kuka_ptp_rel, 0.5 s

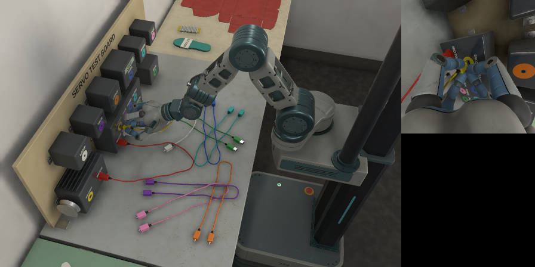R joints -63 61 30 125 -2 -36 58, 675 184 937, 87 7 -49, 31 -85 43, 12, tips 0 -23 155, 8 0 150, 0 8 150, -15 0 152. Torso joints 590. Base. Camera 224 992 1932, 15 -63 -76, -97 -24 1

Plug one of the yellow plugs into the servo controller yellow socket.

PTP_REL {A1 0.63, A2 -0.34, A3 -2.71, A4 1.22, A5 -0.92, A6 4.83, A7 -0.82}
GRIP(0.0)
SET_thumb({thumb_x 0.0, thumb_y -6.9, thumb_z 6.0})
SET_index({index_x 8.6, index_y 0.0, index_z 10.4})
SET_middle({middle_x 0.0, middle_y 7.7, middle_z 10.3})
SET_ring({ring_x -8.7, ring_y -0.5, ring_z 11.4})
